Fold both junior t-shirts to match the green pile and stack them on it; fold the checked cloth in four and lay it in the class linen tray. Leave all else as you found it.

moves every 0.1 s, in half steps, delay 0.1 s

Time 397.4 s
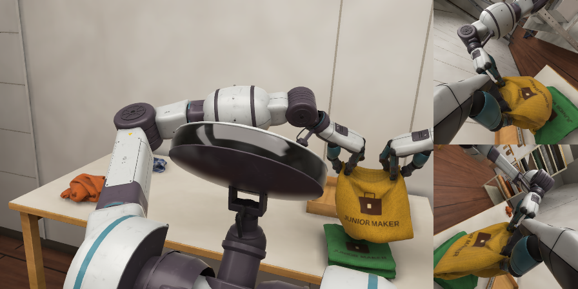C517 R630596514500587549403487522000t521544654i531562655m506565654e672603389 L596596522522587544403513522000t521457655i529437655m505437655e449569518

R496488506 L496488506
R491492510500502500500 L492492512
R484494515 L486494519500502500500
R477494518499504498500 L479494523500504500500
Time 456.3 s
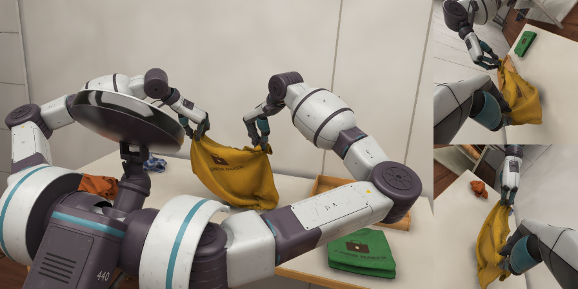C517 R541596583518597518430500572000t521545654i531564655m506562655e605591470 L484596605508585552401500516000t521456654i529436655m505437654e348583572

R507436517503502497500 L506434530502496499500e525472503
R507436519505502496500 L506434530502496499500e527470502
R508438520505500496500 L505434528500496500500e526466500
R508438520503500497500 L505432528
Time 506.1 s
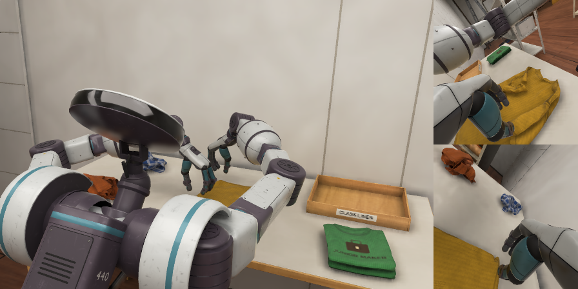C517 R508651657511599513422500563033t521531653i530584655m506585655e554611529 L485650599500600500408500539040t521472653i530412654m506412654e359615580

R491532506 L496528510
R496516501 L497514503
hold
R500498500
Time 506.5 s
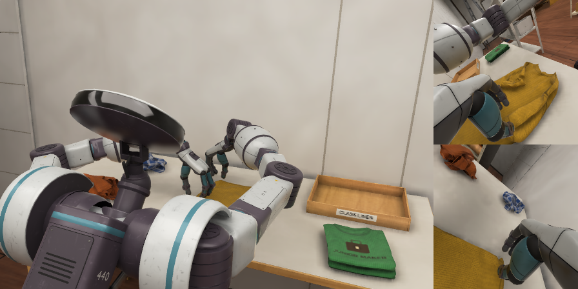C517 R506657658511599513422500563033t521531653i530584655m506585655e552614530 L484655601500600500409500540040t521472653i530412654m506412654e358618579

L500500500500502500500
hold
hold
R499510496 L501512502
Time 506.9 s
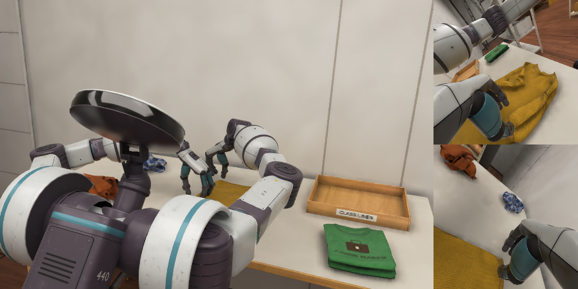C517 R506657658511599513422500563033t521531653i530584655m506585655e552614530 L484655601500600500409500541040t521472653i530412654m506412654e358618579

R496518495 L501522502
R497524497 L499526503
R497524497 L499524503
R496524495 L499524503e495502498
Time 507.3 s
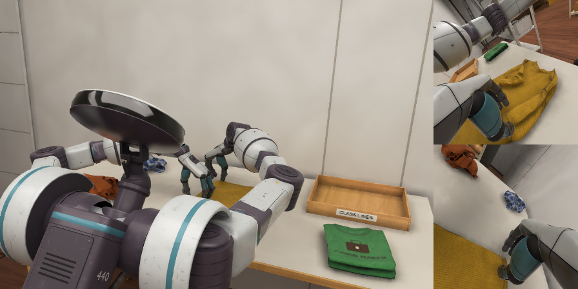C517 R506660658511599513422500563033t521531653i530584655m506585655e553616529 L484659601500600500409500541040t521472653i530412654m506412654e358620579

R496522495 L498524501
R499512496 L498514501
R499504498
hold
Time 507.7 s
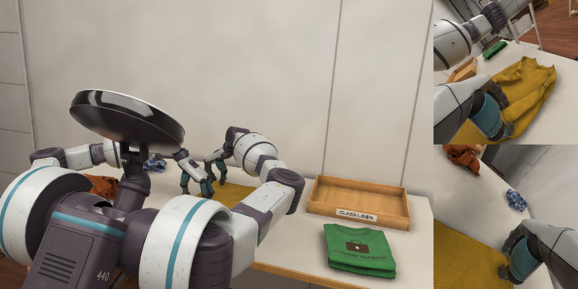C517 R505664657511599513422500563033t521531653i530584655m506585655e554618529 L484663602500600500409500541040t521472653i530412654m506412654e358621579

L500500500
Lt500498500i500501500m500501500
Lt500495500i500505500m500505500
hold
Lt500496500i500505500m500505500
Lt500496500i500505500m500505500
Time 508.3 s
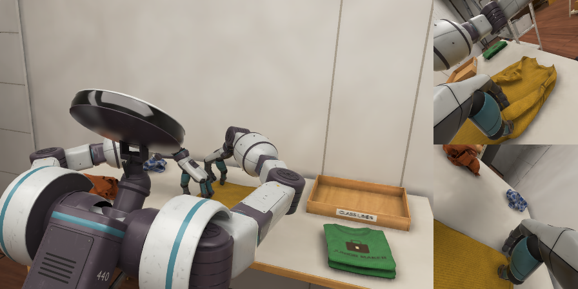C517 R505664657511599513422500563033t521531653i530584655m506585655e554618529 L484663602500600500409500541031t521468653i530416654m506416654e358621579

Li500505500m500505500
Lt500497500i500505500m500505500
Lt500497500i500505500m500505500
Lt500496500i500505500m500505500
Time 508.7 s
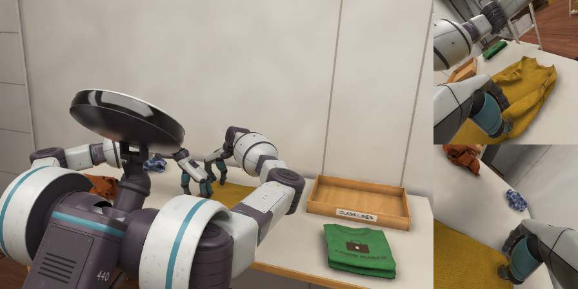C517 R505664657511599513422500563033t521531653i530584655m506585655e554618529 L484663602500600500409500541022t522465653i530422655m506422654e358621579

Lt500496500i500505500m500505500
Lt500496500i500505500m500505500
Lt500496500i500505500m500505500
Lt500496500i500505500m500505500
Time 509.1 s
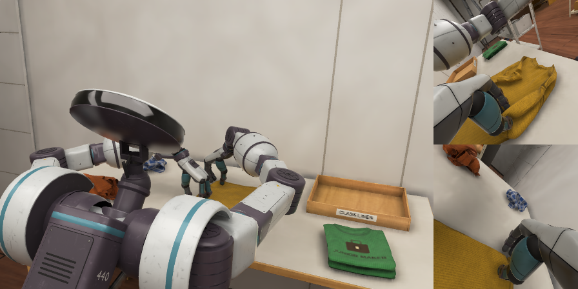C517 R505664657511599513422500563033t521531653i530584655m506585655e554618529 L484663602500600500409500541011t522460653i530428655m506428655e358621579

Lt500496500i500506500m500505500
Lt499495500i500506500m500505500
Lt499495500i500506500m500505500
Lt500495500i500506499m500506500
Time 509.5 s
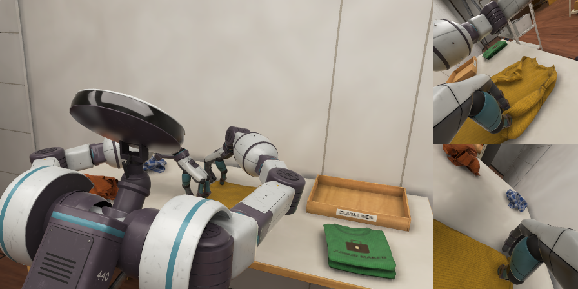C517 R505664657511599513422500563033t521531653i530584655m506585655e554618529 L484663602500600500409500541002t522456653i530434655m506434655e358621579

Lt500494500m500506500
Lt500496499m500502499
Lt501488497i499509497m500504498
Lt502481494i499514495m501506497
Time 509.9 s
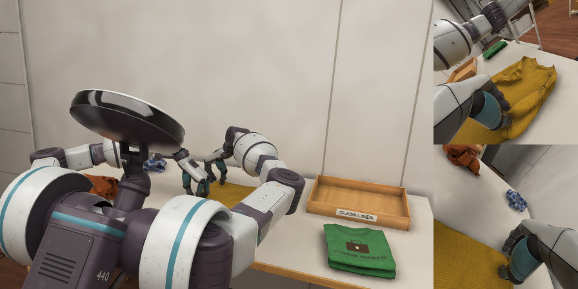C517 R505664657511599513422500563033t521531653i530584655m506585655e554618529 L484663602500600500409500541000t521456655i530435656m506437655e358621579

Lt502476491i498517493m501508496
hold
Lt502476492
hold
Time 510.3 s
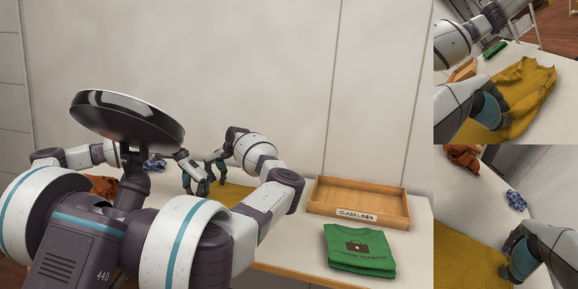C517 R505664657511599513422500563033t521531653i530584655m506585655e554618529 L484663602500600500409500541000t520455654i528436655m506438655e358621579

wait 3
R500502500
R500504500
R501506502
R501506502
R500506500
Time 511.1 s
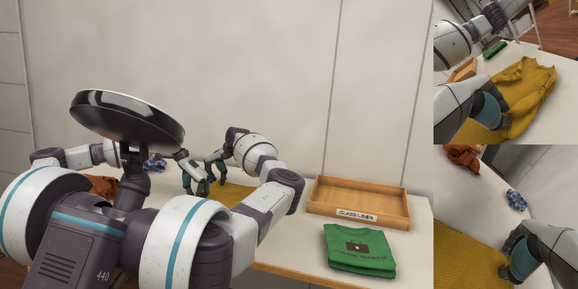C517 R505665657511599513422500563033t521531653i530584655m506585655e554618529 L484663602500600500409500541000t520455654i527436655m506438655e358621579

R500506500
R503508501
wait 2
Ri500501500
hold
Rt500501500
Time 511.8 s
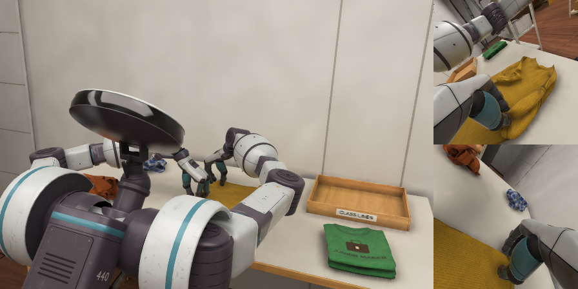C517 R505665657510599514422499563033t522531653i530585654m506585655e554619529 L484663602500600500409500541000t520455654i527436655m506438655e358621579

hold
Rt500503500i500498500m500496500
R504506499t500505500i500496500m500495500
R505506496m500495500
R507508495t500504500i500495500m500495500
R507508495t500504500i500495500m500495500
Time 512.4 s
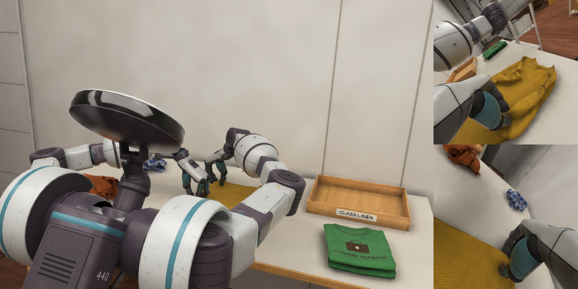C517 R506665656510599514422499563025t521535653i530582654m506580655e554619528 L484663602500600500409500541000t520455654i527436655m506438655e358621579

R509508496t500504500m500495500
R509508496t500504500i500494500m500495500
R509508494t500504500i500494500m500495500
R509508494t500504500i500494500m500495500
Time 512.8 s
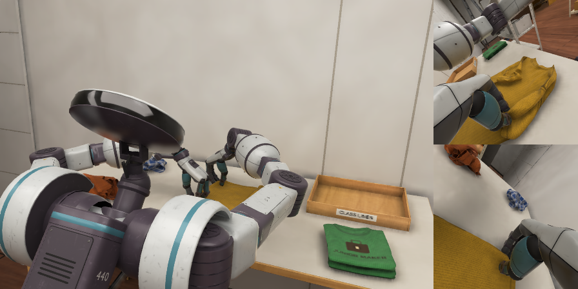C517 R507665656510599514422499563015t522540653i530579655m506574655e555619527 L484663602500600500409500541000t520455654i527436655m506438655e358621579

R509510496t500504500i500493500m500494500
Rt500504500i500493499m500494499
R504510499t500504500i500492499m500494500
R504508499t500504500i500492499m500495500
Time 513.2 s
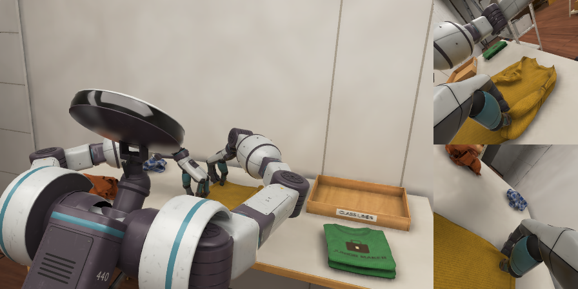C517 R508665655510599514422499563005t522545653i529573655m506567654e557620527 L484663602500600500409500541000t520455654i527436655m506438655e358621579

R504508499t499505500i500494500m500495500
Rt499505500i500494500m500496500
Rt499506499i500493499m500497499
Rt500507499i500492498
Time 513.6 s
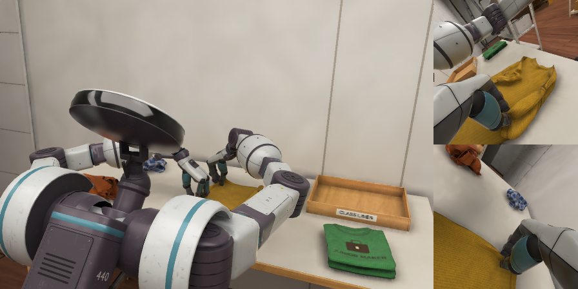C517 R508665655510599514422499563000t521547654i529568656m506563656e557620527 L484663602500600500409500541000t520455654i527436655m506438655e358621579

Rt500508498i500493498m500496498
Rt501515495i500489496m501494497
Rt502522492i499484494m501491496
Rt502523492i499483494
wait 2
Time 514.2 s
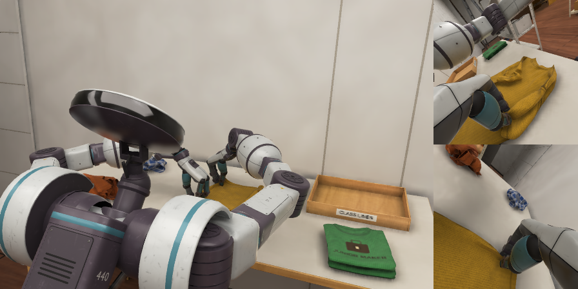C517 R508665655510599514422500563000t522548654i529566656m506562655e557620527 L484663602500600500409500541000t520455654i527436655m506438655e358621579

Ri499484494
Rt502524491
L500498500
L500488500
L497476499
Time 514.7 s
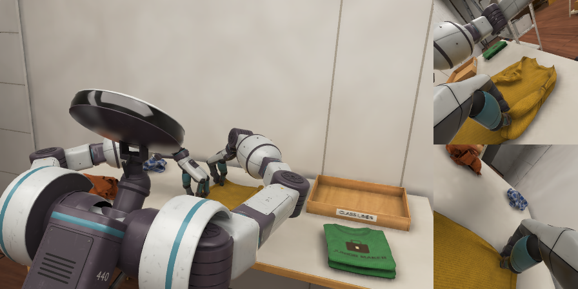C517 R508665655511599514422500563000t521547654i529565655m506561655e557620527 L484663602500600500409500541000t520455654i527435655m506438655e358621579

L491466495
L489462494500498500500
L486466493
L480474493
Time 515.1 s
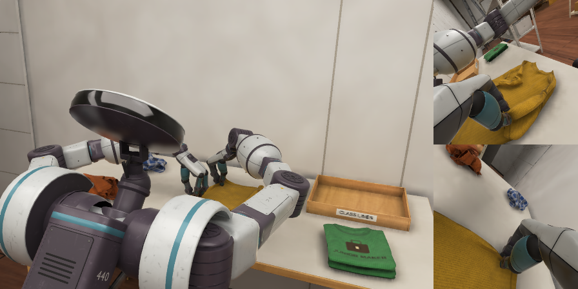C517 R508665655511599513422500563000t521547654i529565655m506561655e557619527 L482656601500600500409500541000t520455654i527435655m506438655e356619578

L469482493500498500500
L460486492500496500500
L456488492498496501500e458488482
L455492496498496501500e458488480
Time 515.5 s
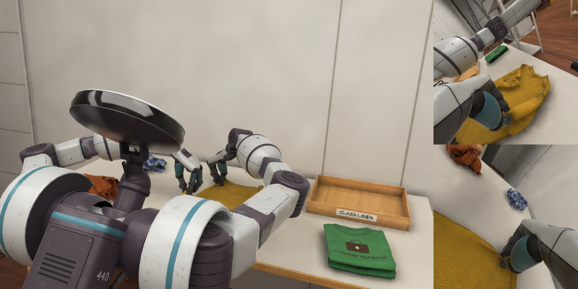C517 R508665655511599513422500563000t521547654i529565655m506561655e557619527 L476651599500600501408500539000t520455654i527435655m506438655e350617576

L457498500
L460506503500498500500
L463512504500496500500
L464518506
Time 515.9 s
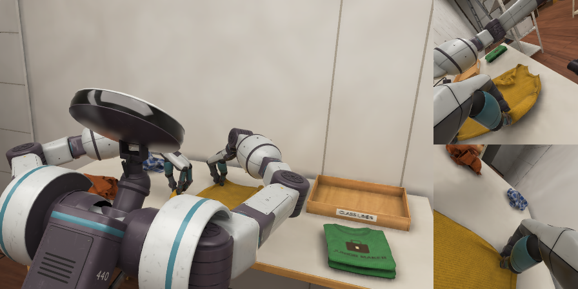C517 R508665655511599514422500563000t521547654i529565655m506561655e557619527 L467650598500600500407500537000t520455654i527436655m506438655e342616572

L464524508498498501500
L469528508499498503500
L477526507501498502500
L485518506500498500500
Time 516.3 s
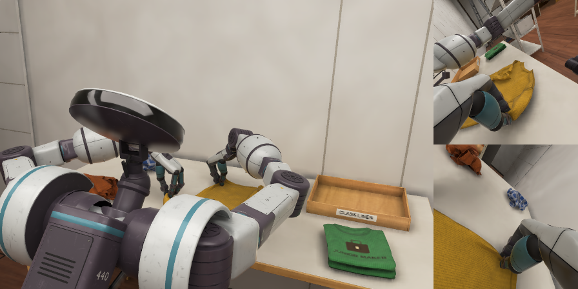C517 R508665655511599514422500563000t521547654i529565655m506561655e557619527 L459655599500600500406500535000t520455654i527436655m506438655e335618568

hold
hold
hold
hold
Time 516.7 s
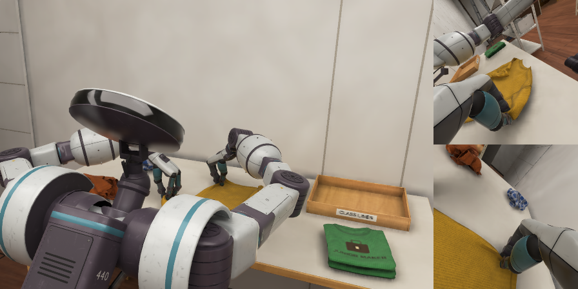C517 R508665655511599514422500563000t521547654i529565655m506561655e557619527 L457657600500600500406500534000t520455654i527436655m506438655e334619567

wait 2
R501504502 L502496499
R501502502500502500500 L506490498
R503498501 L511482496e507488506
R504492499 L517476493e510486509
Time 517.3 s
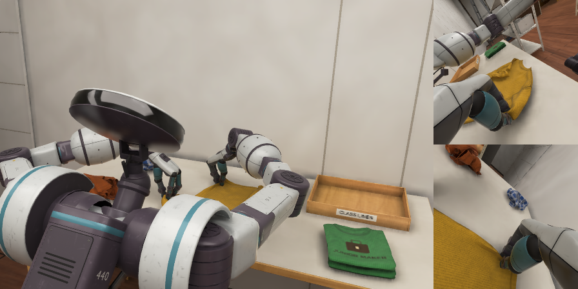C517 R508665655511599513422500563000t521547654i529565655m506561655e557619527 L457656600500600500406500534000t520455654i527435655m506438655e334618567

R504488499t502519494i501488496m501495497 L520472490e515488509
R504484499t501514496i501491497m500496498 L522470489
R506482498 L525470488501502502500
R509488494501500502500 L530474484502502506500
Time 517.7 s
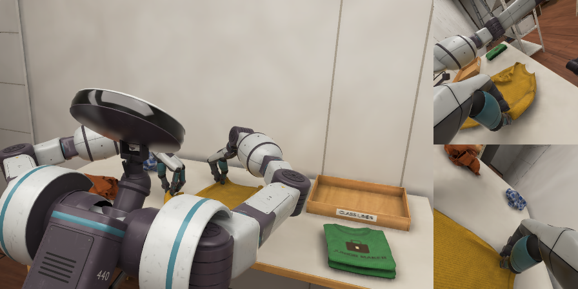C517 R509662655511599513423500563000t522547655i530565655m506561655e557618526 L462650598500600500406500534000t520455654i527435655m506438655e337615569

R513488495504500505500 L532476483503504507500
R514488492507498506500 L536478481504504509500
R514490492505498507500 L536484481504504511500
R512492493506498509500 L537488481504504511500e543478521
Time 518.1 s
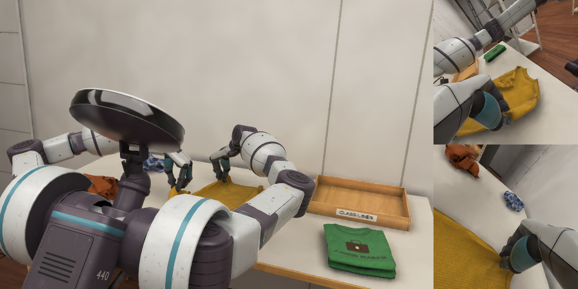C517 R511660654508598516422496563000t522547655i530564655m505561655e561618524 L468645594494600502407494537000t520455654i527436655m506438655e345613573

R515494494506498509500 L536492481504504509500
R516494491506498509500 L537494481504504509500
R514494492507498508500 L539496480504506511500
R514496492507498508500 L541498479504506511500
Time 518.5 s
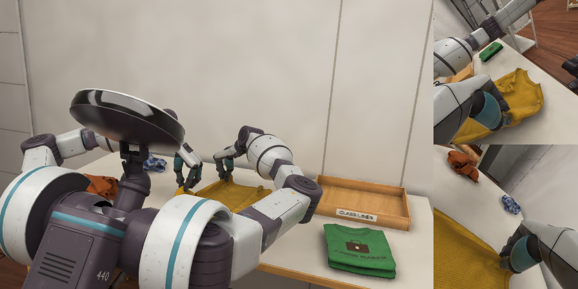C517 R514658652502598520422489561000t522547655i530564655m505561655e565621521 L476643590487599505409486539000t520455654i527436655m506438655e354609578

R512500493506498509500 L539500480506506510500
R513502495506498509500 L537504481506506510500e549482515
R512504493507498508500 L535510480506506509500e548486513
R510506494507498508500 L535516480506506509500e546494512
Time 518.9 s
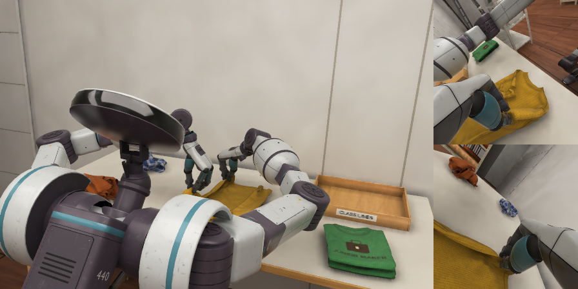C517 R516657651496597525422481560000t522547655i530564655m505561655e570625517 L484643586479597510413477543000t520455654i527435655m506438655e366606582

R513504495506498509500 L536522481503506507500e545496510
R512504493506498509500 L535524484503506507500
R510506494507498508500 L530526484504506505500
R510510494506500509500 L528526484503506503500
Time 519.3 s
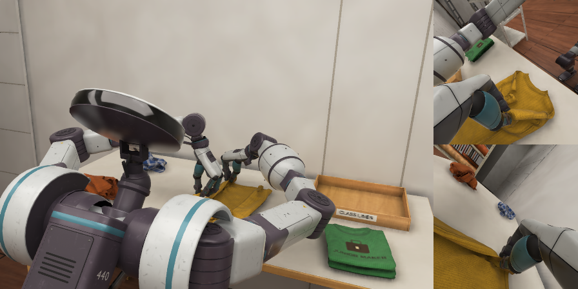C517 R519658650490595530422474557000t522547655i530564655m505561655e573630514 L492647582473595514416470546000t520455654i527435655m506438655e376605584

R510508494505498507500 L526528485501504504500
R510510494505498507500 L527530487501504504500
R509508496505498507500 L522528489503504501500
R507510497504500505500 L518524491503504501500
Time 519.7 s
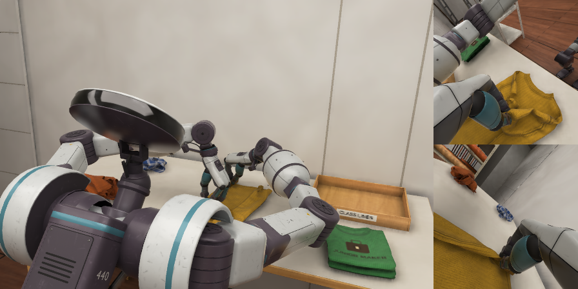C517 R521660648484593534423467555000t522547655i530564655m505561655e575635510 L497653579471594517419467548000t520455654i527435655m506438655e383607586

R506506498503500503500 L510520494
R506504498 L507514495500502500500
L505508496
hold
